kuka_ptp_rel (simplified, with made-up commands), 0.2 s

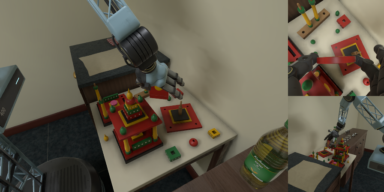R joints -18 44 -46 114 85 55 -43, 733 -78 957, 37 35 -86, 77 -64 7, 81, tips 0 -53 176, 30 95 176, 0 51 178, -30 95 176. Torso joints 534. Base. Camera 504 -579 1364, 24 74 -63, 93 -36 -7

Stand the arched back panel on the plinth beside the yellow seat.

PTP_REL {A1 0.37, A2 0.48, A3 -0.02, A4 -1.19, A5 -3.92, A6 3.65, A7 -4.29}
GRIP(66.0)
